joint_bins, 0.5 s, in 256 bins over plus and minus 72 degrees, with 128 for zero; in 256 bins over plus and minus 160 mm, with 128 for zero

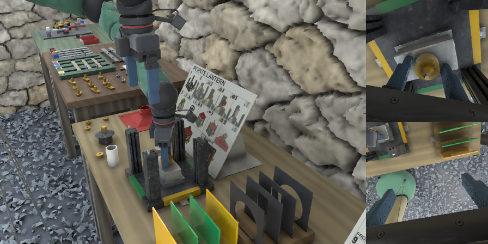R joints 17 105 -35 129 91 -68 33, 482 -562 408, 0 0 -100, 0 -100 0, 110. L joints 72 -12 -113 72 -102 67 -122, 609 -365 91, 0 0 -100, -52 -85 0, 49. Torso joints 887. Camera 250 -1220 660, 40 81 -43, 89 -46 -4

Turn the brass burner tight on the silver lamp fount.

128 128 128 128 128 128 128 255 123 130 135 128 120 134 224 113 128
